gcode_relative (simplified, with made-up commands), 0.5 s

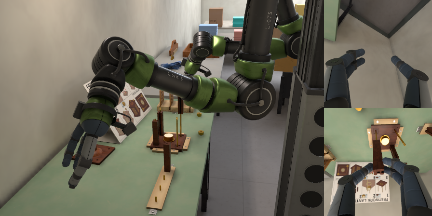R 348 -246 1013, 39 4 -92, -7 100 1, 18, tips 0 -17 145, 12 19 146, -12 17 147. L 429 517 1106, 38 32 -87, -52 85 9, 60, tips 0 39 146, 12 -37 146, -12 -37 146. Base. Camera 135 976 1441, 22 -90 -38, -97 -23 -3

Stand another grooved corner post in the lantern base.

T1 G91 G1 X0.1 Y-0.8 Z-66.4 A0.0 B0.0 C0.0 S3.4
T2 G91 G1 X0.0 Y0.0 Z0.0 A0.0 B0.0 C0.0 S59.7
